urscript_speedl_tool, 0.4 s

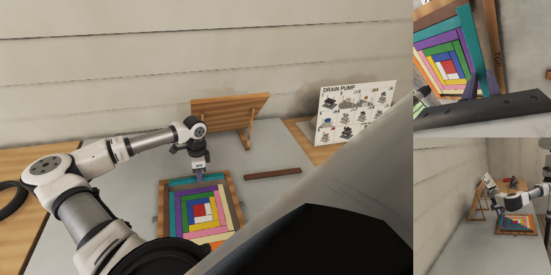R -30 589 340, 4 97 -24, -16 24 96, 21. Base. Camera 658, 0 73 68, 100 0 0

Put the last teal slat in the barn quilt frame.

speedl(in_tool([-0.004, 0.001, 0.011, 0.00, 0.00, 0.00]), a=5)
rq_move(227)
set_base([0.000, 0.000, 0.000])
